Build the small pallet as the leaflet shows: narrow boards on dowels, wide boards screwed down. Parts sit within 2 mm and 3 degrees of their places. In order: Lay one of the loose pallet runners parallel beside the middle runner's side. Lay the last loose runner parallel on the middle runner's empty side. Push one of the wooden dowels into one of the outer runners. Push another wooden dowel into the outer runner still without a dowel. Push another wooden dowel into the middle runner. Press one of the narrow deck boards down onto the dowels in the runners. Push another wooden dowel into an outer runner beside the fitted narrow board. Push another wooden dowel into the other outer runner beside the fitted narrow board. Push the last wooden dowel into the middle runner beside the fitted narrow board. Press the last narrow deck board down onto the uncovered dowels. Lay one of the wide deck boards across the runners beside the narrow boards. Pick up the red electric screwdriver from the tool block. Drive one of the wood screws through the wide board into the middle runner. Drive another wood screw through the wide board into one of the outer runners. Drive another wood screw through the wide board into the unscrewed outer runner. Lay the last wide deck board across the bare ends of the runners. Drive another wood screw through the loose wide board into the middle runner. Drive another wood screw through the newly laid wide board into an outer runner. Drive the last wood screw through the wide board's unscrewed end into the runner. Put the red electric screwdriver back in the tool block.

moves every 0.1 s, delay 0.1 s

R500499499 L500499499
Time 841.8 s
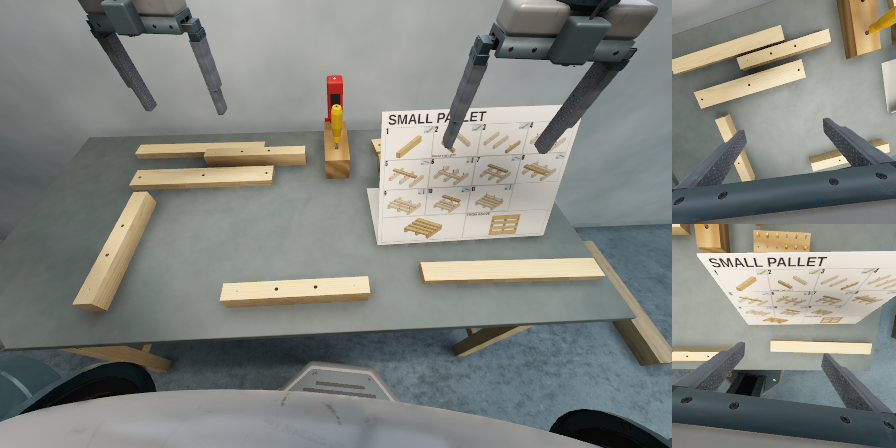C554 R558563336500600500600500491128e633510298 L427568369500600500600500491128e365514313 E505554

R500498499 L500497499
R500493499e499495501 L500493499e502494502
R500486499e500488501 L501486499e502487502
R500478498e500480501 L501479499e501480502
R501472498e499475501 L501472498e502474502
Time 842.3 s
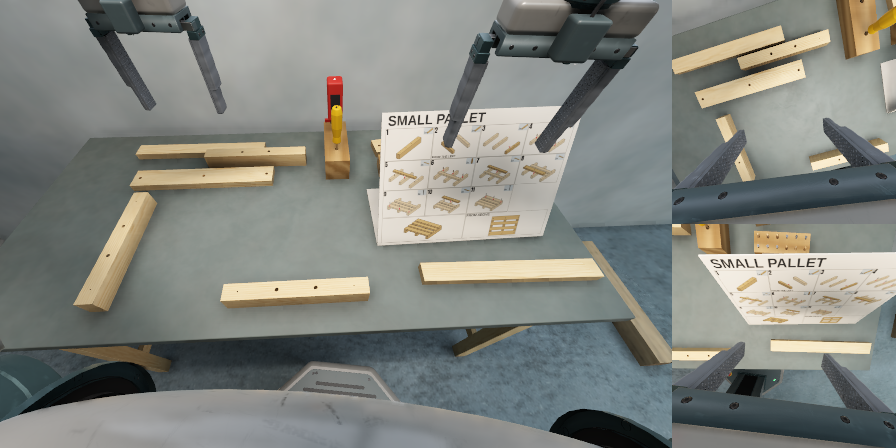C554 R558563336500600500600500491128e633509298 L427567369500600500600500491128e365513313 E505554

R501468498e499472501 L500467498e502472502
R500467499e499471501 L500466499e502471502
R500468499e499472502 L500468499e502471502
R500468499e499472502 L500469499e502471502
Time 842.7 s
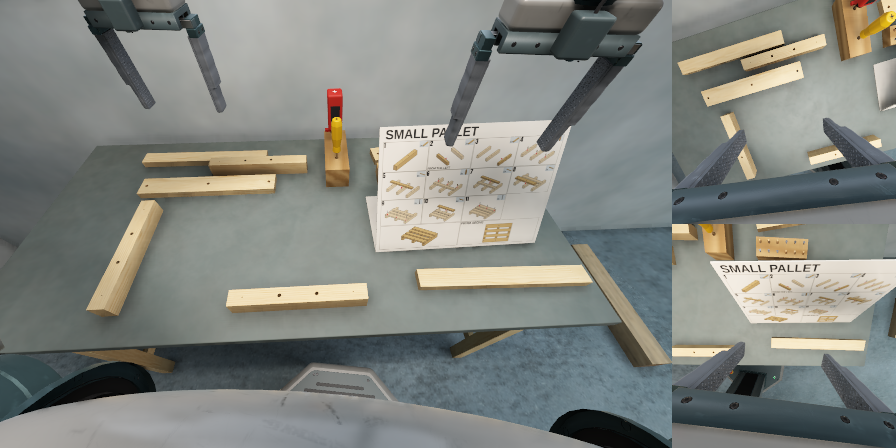C554 R558562336500600500600500491128e633509298 L427566369500600500600500491128e365513313 E505554

R500469499e499472501 L500469499e502471502
R500471499e499473501 L500471499e502472502
R500474499e499474501 L500473498e501474502
R500474499e500475502 L500473498e501474502
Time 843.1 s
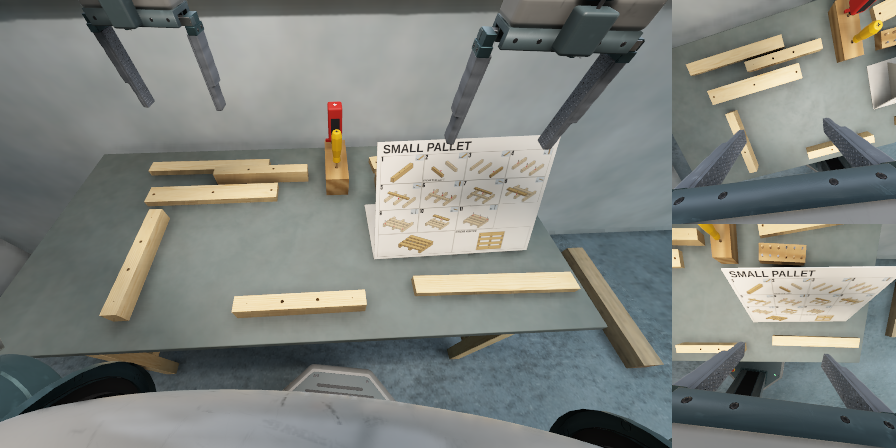C554 R558561336500600500600500491128e633509298 L427566369500600500600500491128e365513313 E505554

R500472499e500473501 L500471499e501473502
R501471499e500473501 L500471499e502472502
R501471499e500473501 L501471499e502473502
R501472499e500474501 L501472498e502473502
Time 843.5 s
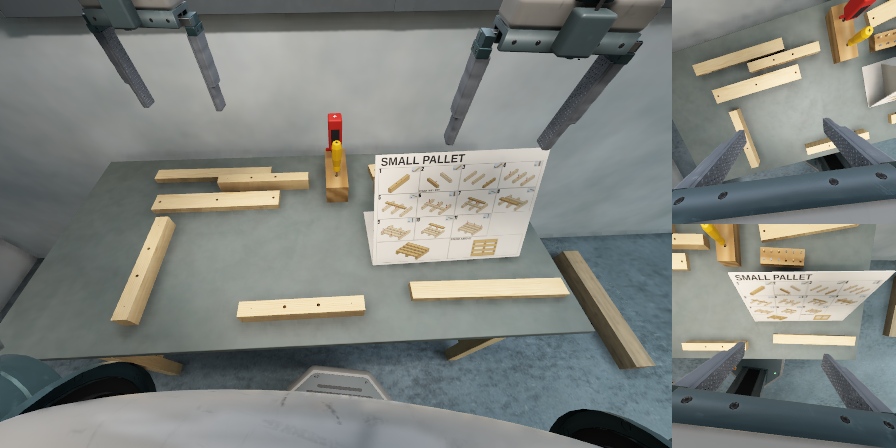C554 R558562336500600500600500491128e633508298 L427566369500600500600500491128e365512313 E505554

R500473499e499474502 L501473499e502474502
R500473499e499475502 L500473499e501474502
R500476499e500475502 L500475499e501475502
R500481498e500479502 L500480499e500478502
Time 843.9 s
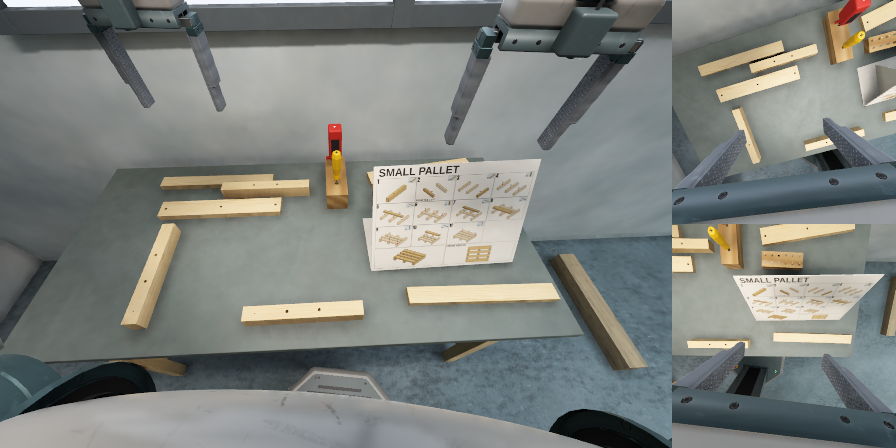C554 R558562336500600500600500491128e633509298 L427566369500600500600500491128e365513313 E505554

R500488498 Le501485502
hold
hold
hold
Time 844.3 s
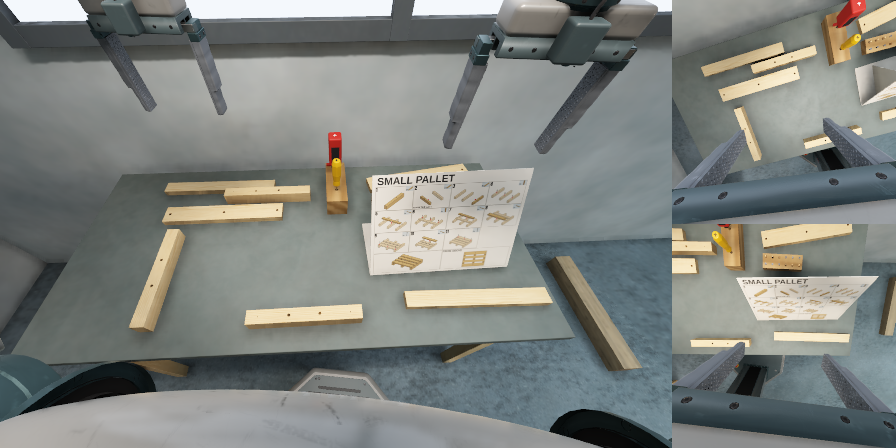C554 R558563336500600500600500491128e633510298 L427568369500600500600500491128e365514313 E505554

hold
hold
R510504496500506500460 L502509504500494500460
R519510494500513500460 L503522510500487500460
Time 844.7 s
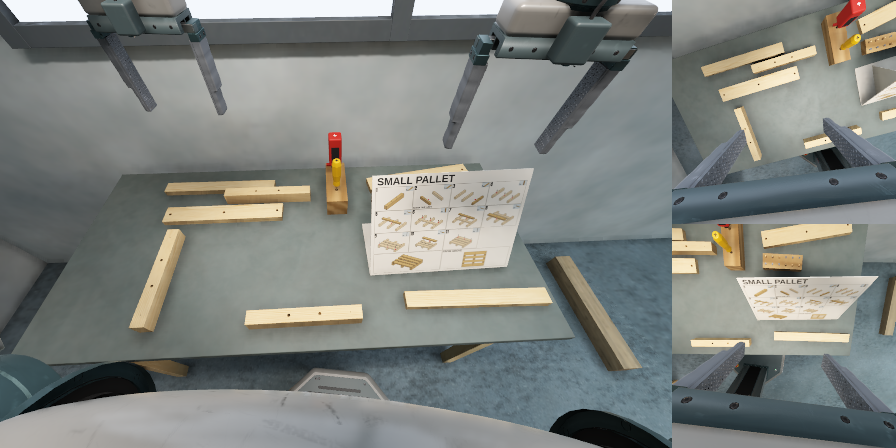C554 R558563336500600500600500491128e633509298 L427568369500600500600500492128e365514312 E505554

R528517492500519500460 L504534515500481500460
R533520491500522500487 L505539518500478500460
R535521490500523500500 L506542520501477500460
R536520489500524500500e525515473 L505543520501476500487
